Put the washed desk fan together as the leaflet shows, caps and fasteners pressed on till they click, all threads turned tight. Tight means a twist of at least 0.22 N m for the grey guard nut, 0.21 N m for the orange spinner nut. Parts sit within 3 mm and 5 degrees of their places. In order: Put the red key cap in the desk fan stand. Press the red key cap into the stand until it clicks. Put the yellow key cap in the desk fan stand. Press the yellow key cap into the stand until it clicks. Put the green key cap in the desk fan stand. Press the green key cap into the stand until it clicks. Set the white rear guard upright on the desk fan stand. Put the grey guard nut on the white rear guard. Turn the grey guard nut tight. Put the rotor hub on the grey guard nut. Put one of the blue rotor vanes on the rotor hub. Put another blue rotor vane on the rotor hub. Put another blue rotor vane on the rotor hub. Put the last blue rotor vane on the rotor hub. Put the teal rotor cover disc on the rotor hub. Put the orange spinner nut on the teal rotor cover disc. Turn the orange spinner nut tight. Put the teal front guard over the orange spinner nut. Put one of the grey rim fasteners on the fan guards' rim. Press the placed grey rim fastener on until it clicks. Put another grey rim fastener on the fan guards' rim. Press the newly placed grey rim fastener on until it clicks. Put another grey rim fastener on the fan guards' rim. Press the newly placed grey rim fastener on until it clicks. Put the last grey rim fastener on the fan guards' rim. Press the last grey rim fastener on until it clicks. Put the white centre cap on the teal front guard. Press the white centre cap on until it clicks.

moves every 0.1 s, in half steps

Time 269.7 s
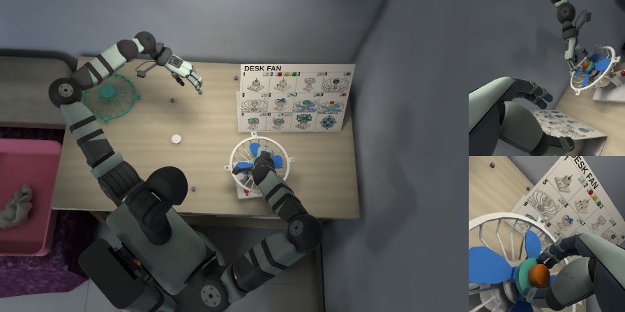C569 R545846383500600502512498599038t513514604i520565606m505565605r492533555e563763301 L482815438536592485416539537053t512494604i520428605m505428605r492466555e396775404

R498498499502386501500
R500498500501386503500
R501498498501388503500
R499500497501388503500
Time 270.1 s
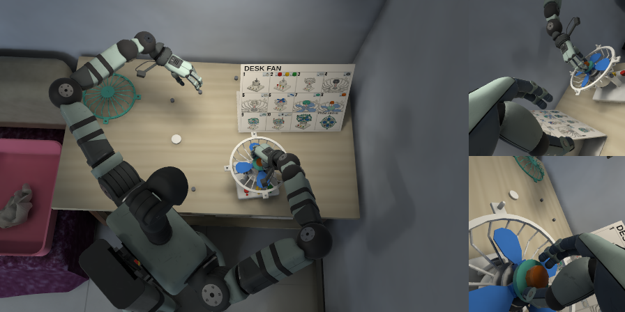C569 R545846384498600502436497576038t513514604i520565605m505565605r492533555e569770301 L482815438536592485416539537053t512494604i520428605m505428605r492466555e396775404

R499500497502388501500
R499500497500388500500
R500498496499388502500
R500498496499388502500
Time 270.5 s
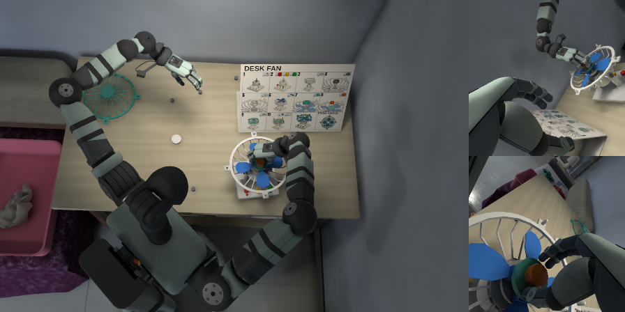C569 R545846384497600501401497515038t513514604i520565605m505565605r492533555e559774318 L482815438536592485416539537053t512494604i520428605m505428605r492466555e396775404

R500498496499388502500
R498498496500394500500t500503500i500497500m500498500
R499498494500412500500t500505500i500495500m500495500
R500498496500436500500t500505500i500494500
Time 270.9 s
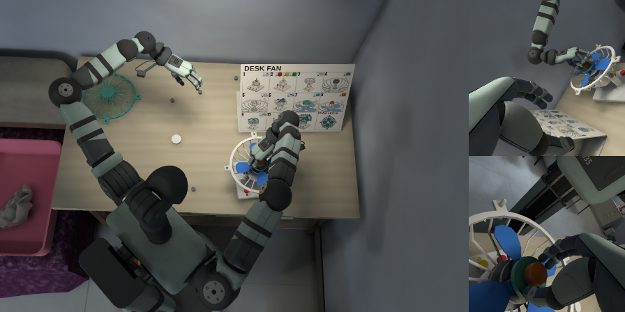C569 R545846384498600498424497435034t513516604i520562606m505563605r492533555e545782333 L482815438536592485416539537053t512494604i520428605m505428605r492466555e396775403

R500500496500466500500t500504500i500494500m500495500
R500500496500496500500t500504500i500494500m500495500
R501498494498522499500t500504500i500499500m500495500
R500498496500546500500t500499500m500495500
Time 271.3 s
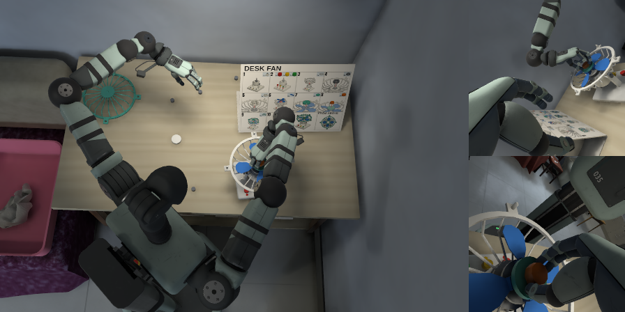C569 R545846384498600497430497429025t512519605i520558606m505557605r492533555e544783334 L482815438536592485416539537053t512494604i520428605m505428605r492466555e396775403

R500500496500578500500t501501500i500497499m500499500
R499498494500602500500t502510498i499492498m500497498r500501499
R499498494501612498500t502519495i499489497m500494497r500500498
R499498494501614498500t503522493i498489497m500491496r500500497e571468412
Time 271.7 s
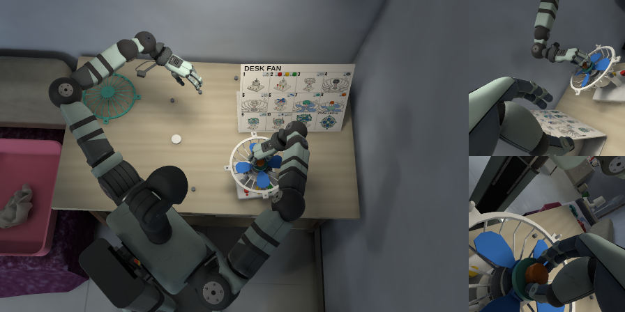C569 R545847384497600499401497488023t512520604i520555605m505556605r492534554e556775322 L482815438536592485416539537053t512494604i520428605m505428605r492466555e396775403

R498496496500614500500t503521494m500492497
R498496496500612500500t504522493r500500498
R495496497501612498500r500500498
R495496497501614498500m500491497r500500498
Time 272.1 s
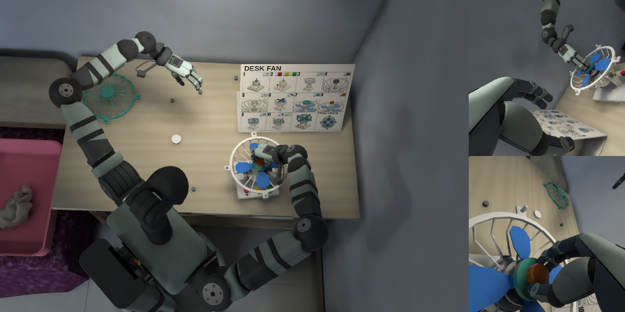C569 R545847384498600501424497565022t511521604i520555605m505555605r492534551e568771303 L482815438536592485416539537053t512494604i520428605m505428605r492466555e396775403

R495496497501614498500r500500498e512486458
R495496497500612500500
R495496497501610498500t506521493r500501498
R495498497501610498500
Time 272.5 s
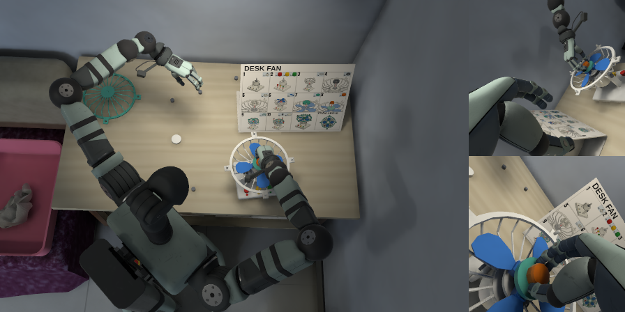C569 R545847384499600503497497600022t511521604i520555605m505556605r492534549e567766299 L482815438536592485416539537053t512494604i520428605m505428605r492466555e396775404

R497498498501608498500
R497496498501606498500t504516496i499492498m499492497
R496496500499592497500t501505499i500497499m500497499e414486586
R496496500499574497500t499500500i499500500m500501500
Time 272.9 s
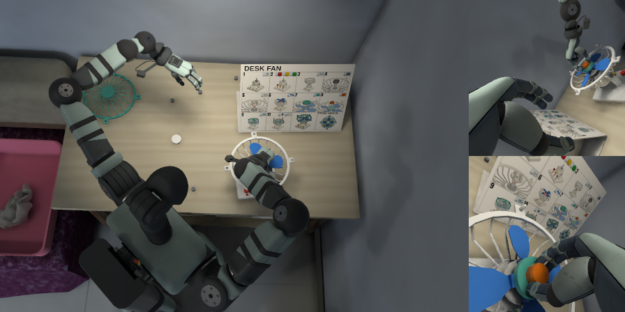C569 R545847384502600503565497576023t512521604i521556605m505556605r492534548e551760314 L482815438536592485416539537053t512494604i520428605m505428605r492466555e396775404

R497496498500544500500t499500500i500501500
Rt501500500m500501500
Rt501500500i500501500
Rt501497500i500503500m500502500
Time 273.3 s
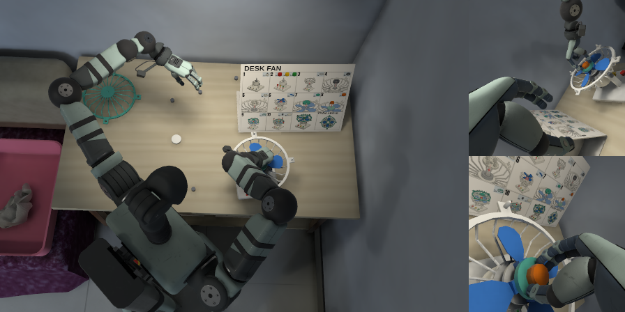C569 R545846384502600502578497562027t511519605i521558606m505559606r492534548e546760319 L482815438536592485416539537053t512494604i520428605m505428605r492466555e396775404

Rt501494499i499507499m500506499r500499503
Ri499507499m500507499r500499505
Rt501497500i500504500m500504500
Rr500500504
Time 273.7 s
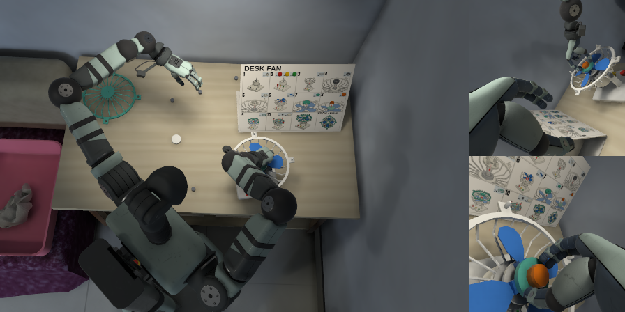C569 R544846384503600502578497562038t512514604i520565605m505565605r492533552e546760319 L482815438536592485416539537053t512494604i520428605m505428605r492466555e396775404

R501500498500486500500r500500503
R501500498500460500500
R500500496499432502500
R500500493499410502500
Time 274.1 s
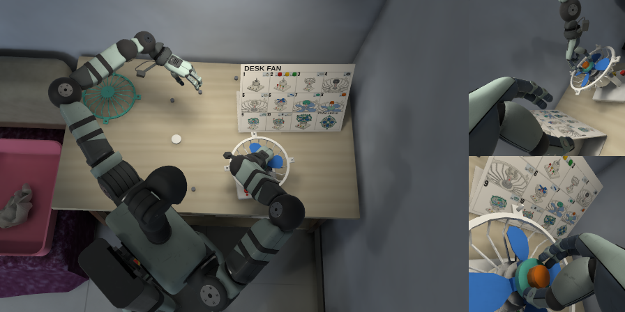C569 R544846384502600502565497576038t512514604i520565605m505565605r492533555e553760313 L482815438536592485416539537053t512494604i520428605m505428605r492466555e396775404

R501500494501396503500
R499500497501390503500
R498498499502388501500e558548451
R498498499502388501500
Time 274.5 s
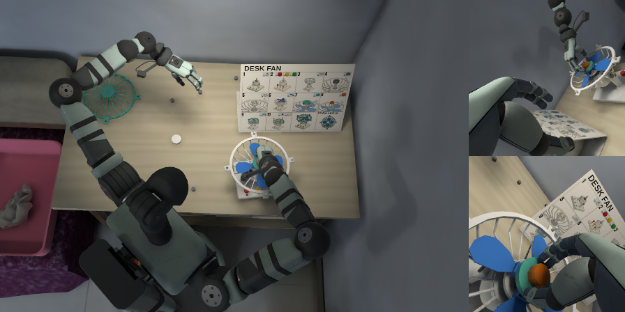C569 R545847383500600502485498599038t512514604i520565605m505565605r492533555e568767298 L482815438536592485416539537053t512494604i520428605m505428605r492466555e396775404

R498498499501386503500
R499498497501386503500
R501498498501388503500
R502498497501388503500
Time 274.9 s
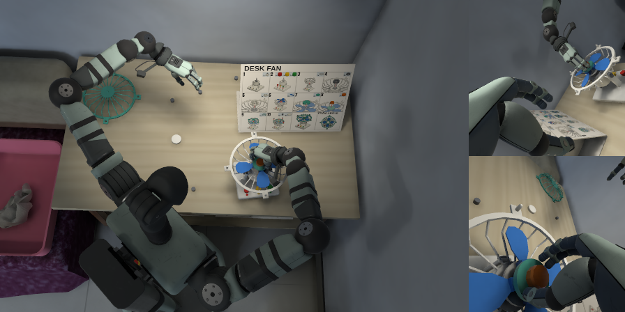C569 R545846384498600502418497557038t512514604i520565605m505565605r492533555e567772305 L482815438536592485416539537053t512494604i520428605m505428605r492466555e396775404

R500500496501388503500
R500500496499388502500
R498498496500390500500
R498498496500390500500
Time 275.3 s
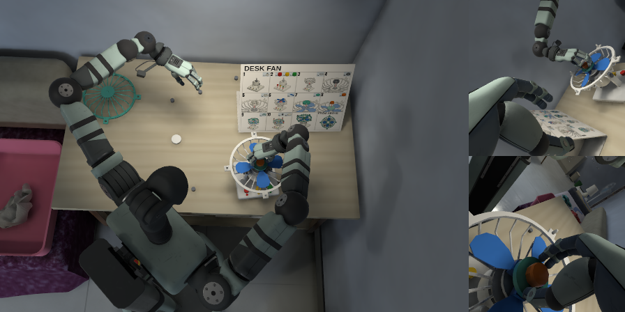C569 R545847384497600500402497478038t512514604i520565605m505565605r492533555e554776324 L482815438536592485416539537053t512494604i520428605m505428605r492466555e396775404

R499498494500398500500t500503500i500496500m500496500
R500498496499416502500t500505500i500495500m500495500
R500498496500444500500i500495500m500495500
Rt500504500i500494500m500495500
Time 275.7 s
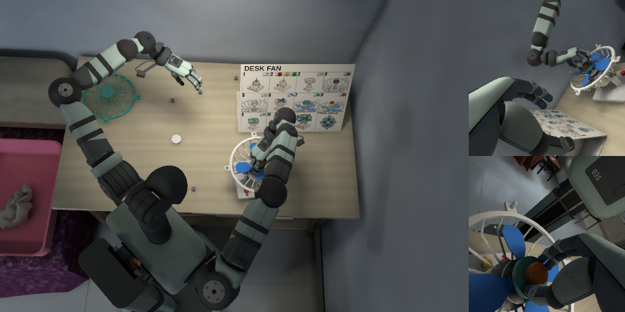C569 R545847384497600498433497426030t512517604i520560605m505560605r492533555e543783335 L482815438536592485416539537053t512494604i520428605m505428605r492466555e396775403

R500498496498506499500t500504500i500495500m500495500
R500500496498528499500t500504500i500499500m500495500
R500500496500554500500t500499500m500494500
R500500496501586498500t501506499i499494499m500496499
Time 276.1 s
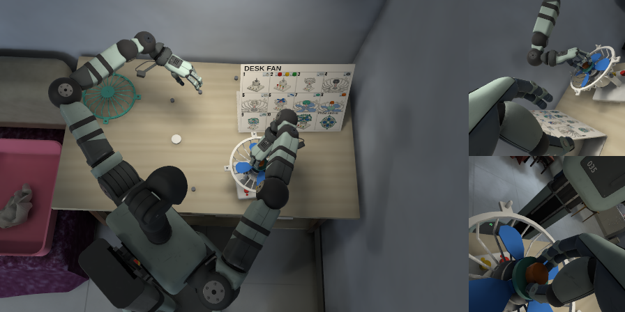C569 R545847384497600498421497439025t512519605i521558606m505556606r492533555e546782333 L482815438536592485416539537053t512494604i520428605m505428605r492466555e396775403

R500498496501606498500t502514497i499491498m500494497r500500498
R499498494500614500500t503522494i498488497m500492496
R499496494500616500500i498490497r500500497e577476406
R499496494500614500500t505522493i498489497m499490496
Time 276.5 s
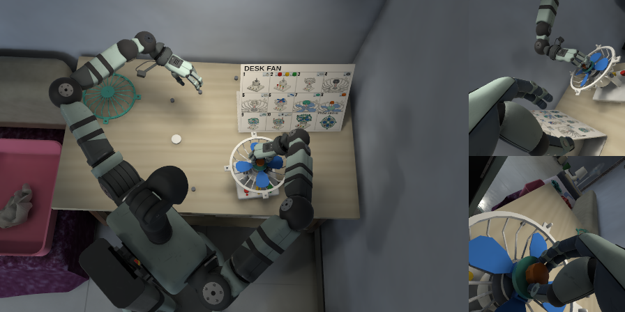C569 R545847384497600500401497515021t510521604i520555605m506554605r492533553e561774316 L482815438536592485416539537053t512494604i520428605m505428605r492466555e396775404

R497496493501614498500r500500498
R496496495501616498500r500500498
R496496495501616498500t506521493r500500498
R496496495500614500500
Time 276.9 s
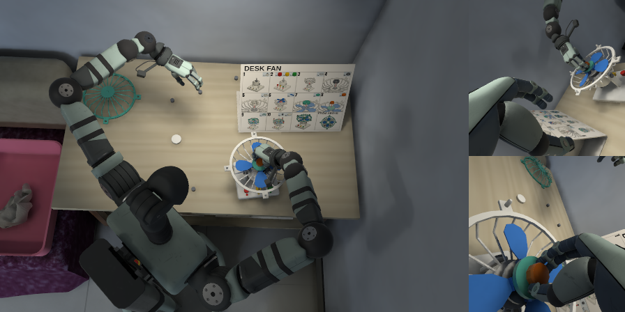C569 R545847384498600502436498577020t510522604i520555605m505554605r492533551e570771299 L482815438536592485416539537053t512494604i520428605m505428605r492466555e396775403

R495496497500612500500t507521493i498488496r500501498
R495496497501612498500e467468527
R495496497501610498500
R495496497501610498500r500501499
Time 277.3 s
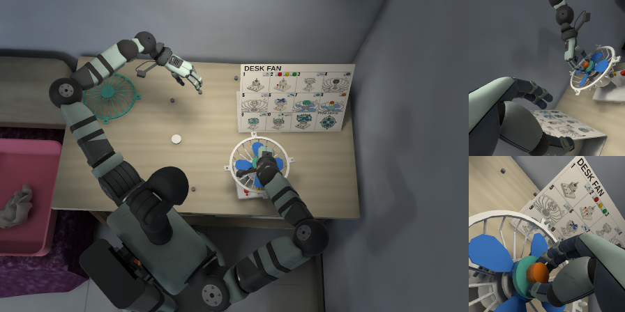C569 R545847384500600502522498598020t511522604i520555605m505554605r492534549e564764303 L482815438536592485416539537053t512494604i520428605m505428605r492466555e396775404

R496496500502604497500t504513497i499493498m500494498
R496496500502588497500t500502500i500498500m500499500r500499500
R496494500501566498500t500499500i500501500m500501500r500499501
R498496499501534498500e470506533
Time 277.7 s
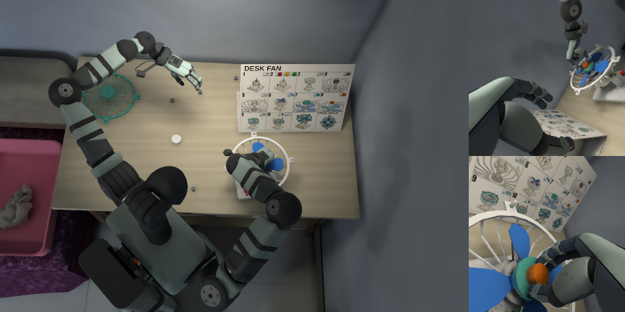C569 R545847384502600502575497566023t509520604i520556606m505556606r492534548e547760318 L482815438536592485416539537053t512494604i520428605m505428605r492466555e396775404

Rt502500500i500501500m500500499
R499496497500502500500t501500500i500501500m500500499
Rt502497500i500504500m500503500
Rt502494500i500507500m500508500r500500503
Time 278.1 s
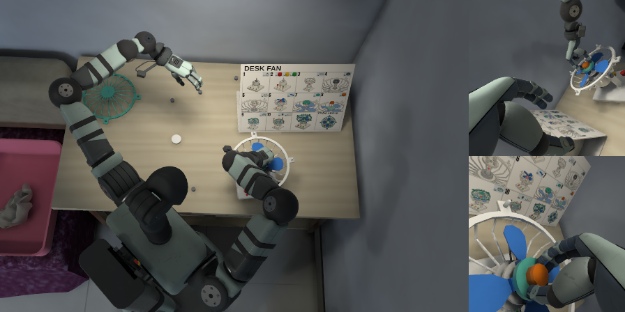C569 R545846384502600502578497562027t510518605i520558606m505558605r492534549e546761319 L482815438536592485416539537053t512494604i520428605m505428605r492466555e396775404

Rt503493499m501509499r500500504
Rt502497500m501505500r500500505
Rt501500500
R501500494502486501500m500499500r500500502
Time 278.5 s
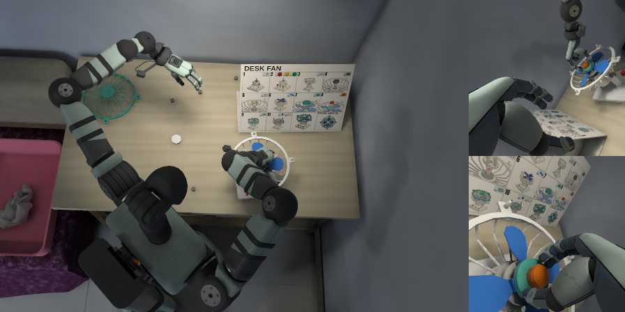C569 R545846384503600502578497562039t513513604i520564606m505565605r492534554e546761320 L482815438536592485416539537053t512494604i520428605m505428605r492466555e396775404

R501500494502462501500r500500501
R501500494502436501500r500500501
R501500494499412502500
R500500496499398502500
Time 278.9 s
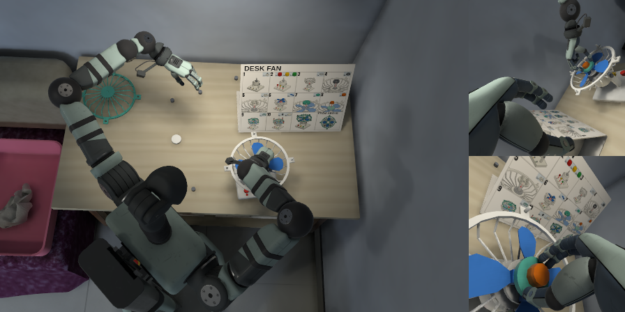C569 R545847383501600502545497589038t513514604i520564606m505565605r492534555e558762308 L482815438536592485416539537053t512494604i520428605m505428605r492466555e396775404

R499498497501394503500
R498498499502392504500e559548447
R498498499502390501500
R501500498502388501500
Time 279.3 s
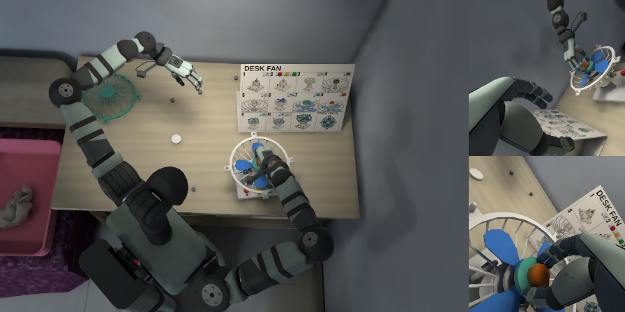C569 R545847383499600503479497598038t513514604i520564606m505565605r492534555e570770297 L482815438536592485416539537053t512494604i520428605m505428605r492466555e396775404

R501500498501388503500
R499500497501388503500
R499498497501388503500
R499498497499388502500
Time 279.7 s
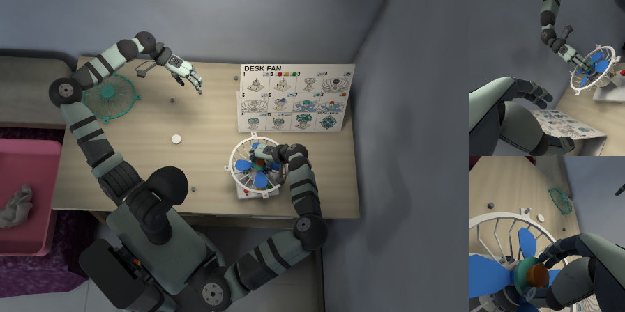C569 R545847384497600501410496543038t513514604i520564606m505565605r492534555e566773308 L482815438536592485416539537053t512494604i520428605m505428605r492466555e396775404

R500498496499388502500
R500498496499388502500
R500498496500388500500
R499498494500396500500t500503500i500496499m500498500
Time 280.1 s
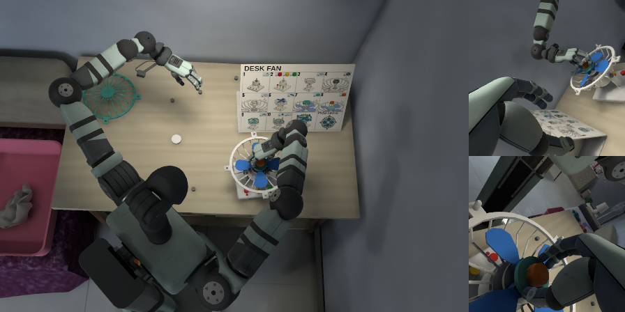C569 R545847384497600498407497463038t513514604i520564606m505565605r492534555e551778328 L482815438536592485416539537053t512494604i520428605m505428605r492466555e396775404

R499498494500412500500t500505500i500494499m500495500
R500500496499438502500i500494500
R500500496500470500500t500504500i500496500m500495500
R500500496500500500500t500504500i500496500m500495500
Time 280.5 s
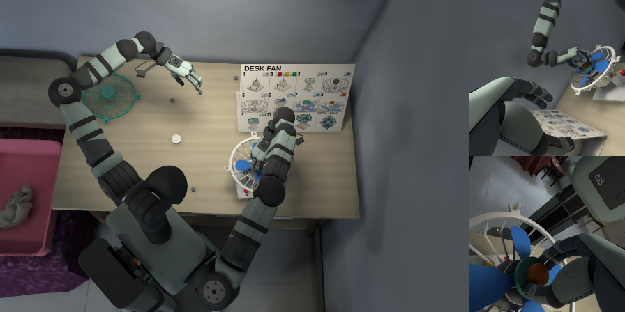C569 R545847384498600497435496424028t513518604i520559605m505560605r492534555e543784335 L482815438536592485416539537053t512494604i520428605m505428605r492466555e396775403

R499498494500524500500t500504500i500497500m500495500
R500498496500548500500t500499500i500499500m500499500
R500500496501580498500t501507498i499497499m500498499
R500500496501604498500t502515496i499493498m500494497r500500497
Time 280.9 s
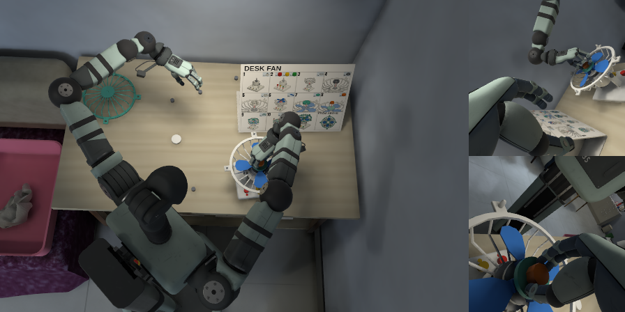C569 R545847384497600498418496443026t512519605i520558606m505558606r492534555e549780330 L482815438536592485416539537053t512494604i520428605m505428605r492466555e396775404

R499498494500612500500t503522493i499490497m500491496
R498496496500614500500t503519494e577478409
R498496496500614500500t503520494i498490497m499490496r500500498
R498496496501612498500m499490497r500500498
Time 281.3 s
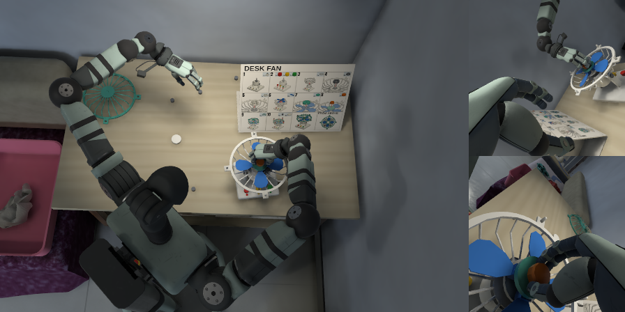C569 R545847383497600500405497531021t512522604i520556605m506557605r492534552e565774311 L482815438536592485416539537053t512494604i520428605m505428605r492466555e396775404

R497496498501612498500t504519494r500500498
R497496498501614498500t504518495i499491498m500491497r500500498
R498496499501614498500r500500498
R499496497503612499500t504520494r500501498
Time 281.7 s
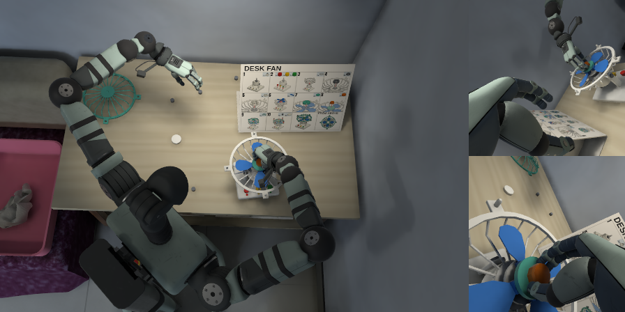C569 R545847383498600502450498587022t512522604i520556605m505557605r492534550e571771297 L482815438536592485416539537053t512494604i520428605m505428605r492466555e396775404

R499496497503612499500m500490496r500501498e474472519
R498496499501610498500i498490497
R498496499499608497500e435470579
R501496498501604498500t502513496i499493498m499493497r500501499
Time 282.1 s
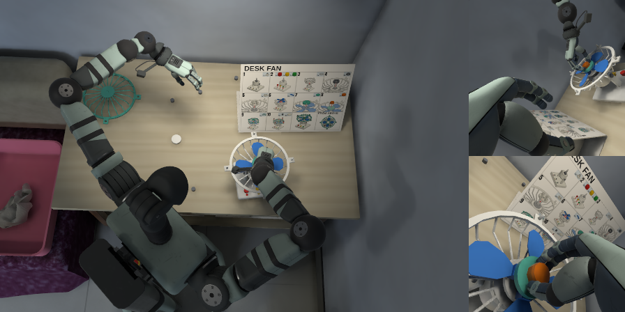C569 R545847383501600503537497593021t513522604i520556605m506557605r492535548e562765306 L482815438536592485416539537053t512494604i520428605m505428605r492466555e396775404

R501496498501592498500t500504499i500498499m500498499r500501500
R501496498501572498500t499500500i500501500m500501500r500500501
R501494498501542498500t499500500r500499501
Rt501500500i500501500m500501500
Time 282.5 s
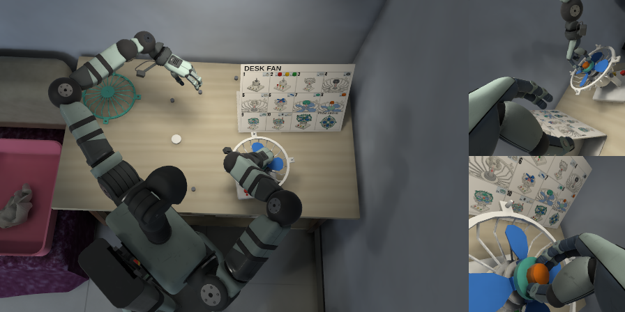C569 R545847384502600503578496563026t511520604i520558605m506558605r492535548e549762319 L482815438536592485416539537053t512494604i520428605m505428605r492466555e396775404

Rt501500500i500501500m500501500
Rt501498500i500503500m500503500
Rt501495500i500507500m500506500r500499502
Rt500494500i500506500r500499504
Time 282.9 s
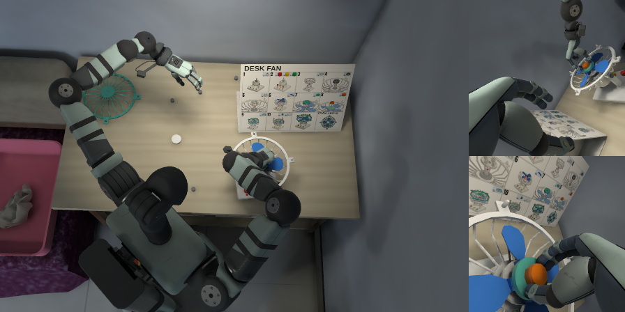C569 R545846383503600503578496562032t513517605i520561606m506562605r492535549e548762319 L482815438536592485416539537053t512494604i520428605m505428605r492466555e396775404

Rt500496500r500499505
R499500497500496500500t500499500r500500505
R499500497498478499500
R498500496497452501500
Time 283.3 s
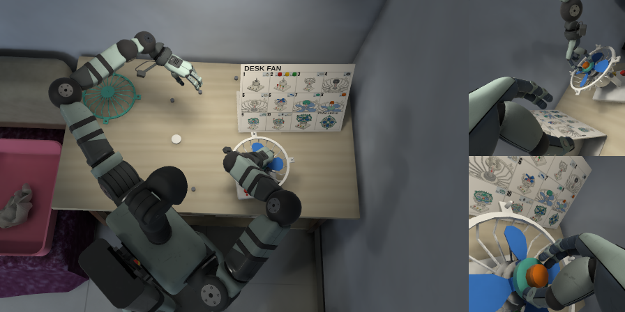C569 R545846384503600502574496567038t513514605i520565606m506565605r492534555e550762318 L482815438536592485416539537053t512494604i520428605m505428605r492466555e396775404

R498500496499424502500e574516437
R500502496501406503500
R500500496501396503500
R499498497502392501500
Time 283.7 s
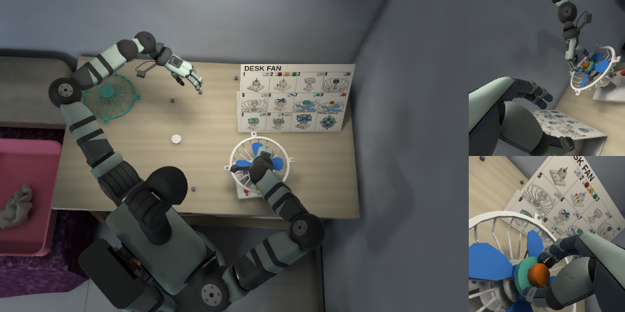C569 R545847383501600502520498598038t513514605i520565606m506565605r492534555e566767303 L482815438536592485416539537053t512494604i520428605m505428605r492466555e396775404

R498498499502392501500
R498498499501390503500e526538485
R499498497501388503500
R501498498501386503500
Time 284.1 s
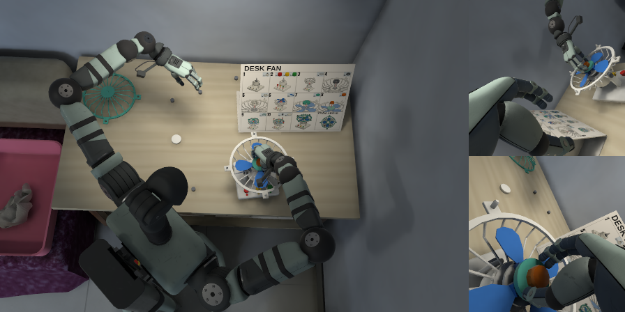C569 R545847384498600502444497583038t513514605i520565606m506565605r492534555e571773298 L482815438536592485416539537053t512494604i520428605m505428605r492466555e396775404

R501500498502388501500
R499500497502388501500
R498498496499388502500
R498498496499388502500
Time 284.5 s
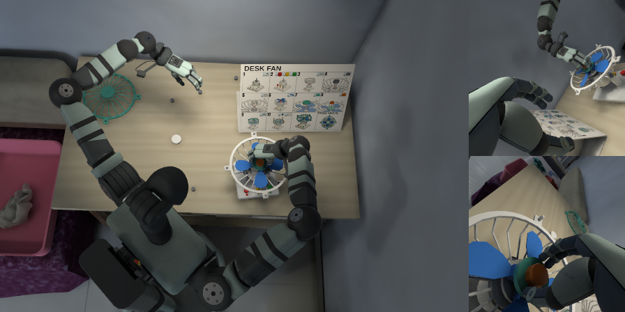C569 R545847384497600502403497525038t513514605i520565606m506565605r492534555e562774315 L482815438536592485416539537053t512494604i520428605m505428605r492466555e396775403

R500498496499390502500
R500498496500390500500t500501500i500499500m500499500
R500498496500402500500t500505500i500495500m500496500
R499498494500420500500i500494500m500495500
